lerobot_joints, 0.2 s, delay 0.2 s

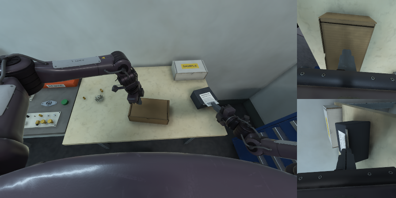R joints 46 76 -117 91 48 2 -12, 475 -393 868, 89 27 -37, -35 -11 -93, 0. L joints 82 28 -101 92 -65 -1 56, 468 49 911, -3 -21 -98, 99 -11 0, 0. Torso joints 807. Base. Head 0 58. Camera 124 -2 1503, 53 0 -85, 0 -100 0
{"right_j1.pos": 46.2, "right_j2.pos": 76.4, "right_j3.pos": -116.8, "right_j4.pos": 91.3, "right_j5.pos": 47.6, "right_j6.pos": 2.0, "right_j7.pos": -12.3, "right_grip.pos": 0, "left_j1.pos": 81.6, "left_j2.pos": 28.5, "left_j3.pos": -100.9, "left_j4.pos": 91.9, "left_j5.pos": -65.4, "left_j6.pos": -1.2, "left_j7.pos": 56.2, "left_grip.pos": 0, "t1.pos": 807.1, "forward.pos": 0.0, "left.pos": 0.0, "turn_left.pos": 0.0, "pan.pos": 0.0, "tilt.pos": 58.1}

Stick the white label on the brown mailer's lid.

{"right_j1.pos": 50.3, "right_j2.pos": 87.4, "right_j3.pos": -114.4, "right_j4.pos": 105.1, "right_j5.pos": 38.0, "right_j6.pos": 7.4, "right_j7.pos": -19.6, "right_grip.pos": 0, "left_j1.pos": 81.6, "left_j2.pos": 28.5, "left_j3.pos": -100.9, "left_j4.pos": 91.9, "left_j5.pos": -65.4, "left_j6.pos": -1.1, "left_j7.pos": 56.1, "left_grip.pos": 0, "t1.pos": 807.0, "forward.pos": 0.0, "left.pos": 0.0, "turn_left.pos": 0.0, "pan.pos": -0.1, "tilt.pos": 58.0}
